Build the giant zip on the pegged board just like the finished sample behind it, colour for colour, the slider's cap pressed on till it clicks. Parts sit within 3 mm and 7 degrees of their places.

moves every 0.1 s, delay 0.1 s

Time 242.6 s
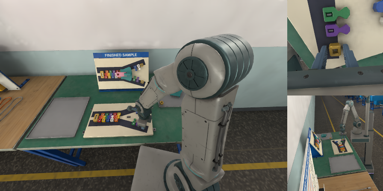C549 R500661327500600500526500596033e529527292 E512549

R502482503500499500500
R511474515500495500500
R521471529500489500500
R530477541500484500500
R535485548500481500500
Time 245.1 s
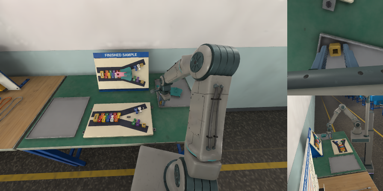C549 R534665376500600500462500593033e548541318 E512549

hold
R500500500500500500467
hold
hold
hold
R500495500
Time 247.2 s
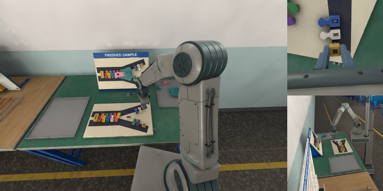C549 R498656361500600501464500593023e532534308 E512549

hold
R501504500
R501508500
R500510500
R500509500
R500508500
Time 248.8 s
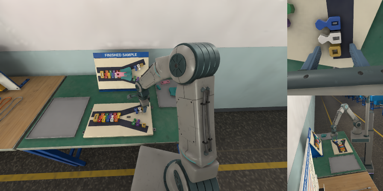C549 R498661361500600501465500594061e531537311 E512549

R507478505500501500500
R520471513500504500500
R534472522500508500500
R544479528500511501500
R549486533500512501500
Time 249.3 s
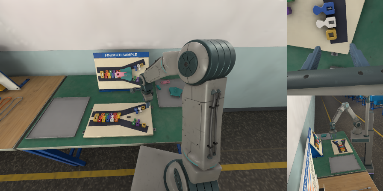C549 R505651366500600501470500595061e536533307 E512549

R551491534500513500500
R552494534500513500500e514508513
R552496534500513500500
R552498534500512500500
R552500534500512500500
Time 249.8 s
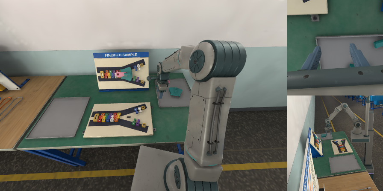C549 R531646383500600500492499600061e545536312 E512549

R552502534500513500500
R552504534500513500500
R551507533500512499500
R548511531500512499500
R536516523500509500500
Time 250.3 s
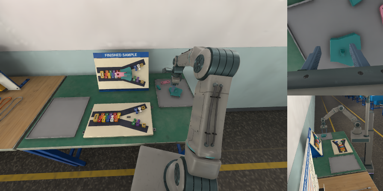C549 R558647401500600500515500599061e555546323 E512549

R520519512500505500500
R506515504
hold
R499501500501500500500
hold
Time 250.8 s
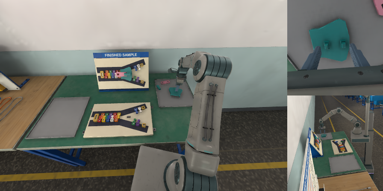C549 R568654407500600499523501597061e559554330 E512549

hold
R500507500
R501513500500500499500
R501516500
R500514500
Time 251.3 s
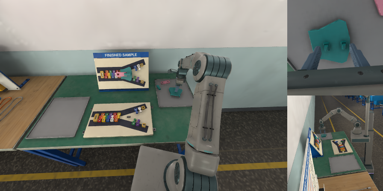C549 R568657407500600500523500597061e559555330 E512549

hold
R500503500
hold
hold
R500500499500500500460
R500500499500500500460
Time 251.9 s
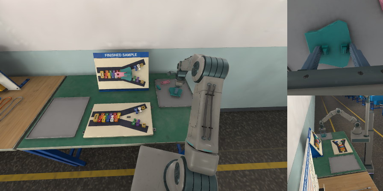C549 R568661407501600500523500597061e559557331 E512549

R500500500500500500490
R500499500500500500490
R500495500500500500490
R500486500
R494475496500503500500
R482466488500507500500
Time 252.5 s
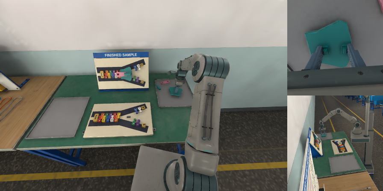C549 R568658407501600500523500597051e559556331 E512549

R467467478500512500500
R454476470500517500500
R447486465499520500500
R444491464499520500500
R444492464500520500500
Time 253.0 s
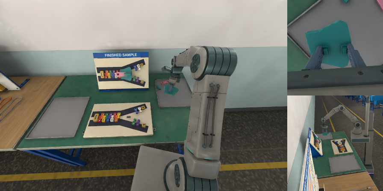C549 R550645395501600500545499589051e549542319 E512549

R444494464500521500500
R444496463499521501500
R444497463499521501500
R445498464500521500500
R444499463500521500500
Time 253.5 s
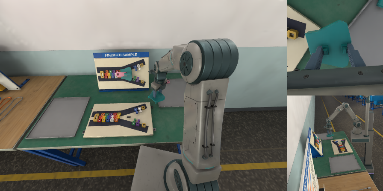C549 R521643377500600500575500567051e535533306 E512549

R444500464500521500500
R445501464499521501500
R445502464499521501500
R444504463500521501500e475499483
R445506464500521500500
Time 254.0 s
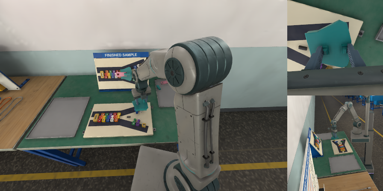C549 R493643358500600500594500534051e523529296 E512549

R448509466500520500500
R460513474500516500500
R477517485500509501500
R491515494
hold
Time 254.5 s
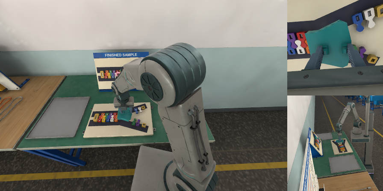C549 R470649343500600501600499506051e512531291 E512549

hold
hold
R501504500
R500508500
R500510500500501499500
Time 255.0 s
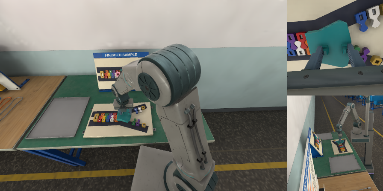C549 R470651343500600500600500505051e511532292 E512549

R500509501
R500509500500500500500
R500509500
hold
hold
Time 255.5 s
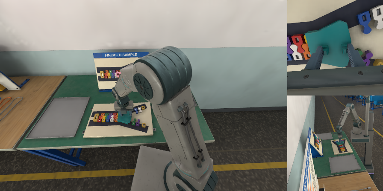C549 R470656343500600500600500505051e508534295 E512549

hold
R501500500500500500510
R501500500500500500505
hold
R500500500
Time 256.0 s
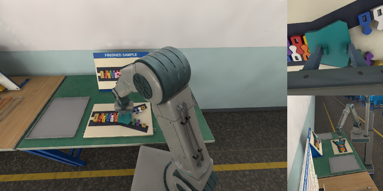C549 R470657343500600500600500505056e508534295 E512549

R500499500
R500491500
R502482503500501500500
R514478517500507500500
R528480533500514500500
R538486546500518500500
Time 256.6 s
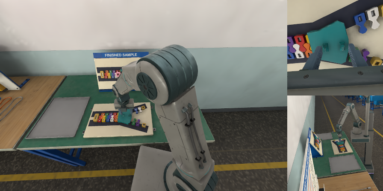C549 R472651346500600501600500501056e511532294 E512549

R542491551500520500500
R543495552500521500500
R544497553500521500500
R544498552500521500500
R543499552500521500500
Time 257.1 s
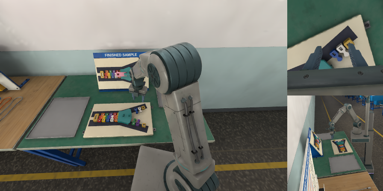C549 R492646371500600500594500466056e516535303 E512549

R543500552500521500500
R543501553500521500500
R544503553501521500500
R543503553501521500500
R543504552500521500500
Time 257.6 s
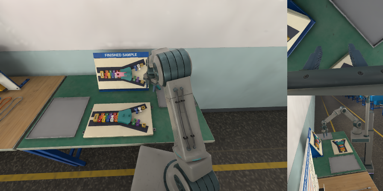C549 R515646398500600500575499434056e521546320 E512549

R543506552500521500500
R544508552501521500500
R543510551501521500500
R537513544501518500500
R531516538501515500500
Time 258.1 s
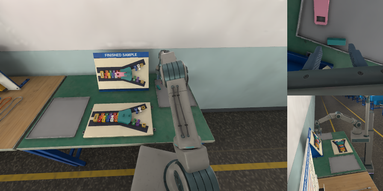C549 R537649425500600499545499411056e531569340 E512549

R523517529501511500500
R514520517501507500500
R505518507
R500509501
hold
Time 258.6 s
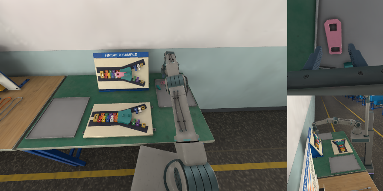C549 R546659437500600500529500404056e540591349 E512549

R500500500
hold
R500503500500500500487
R500509500
R500515500
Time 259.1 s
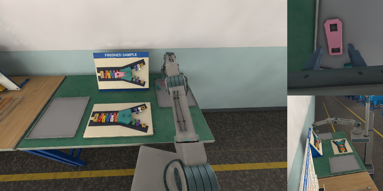C549 R547660437500600500530500404043e540591350 E512549

R500516500
R500512500
hold
R500501500
R500500500
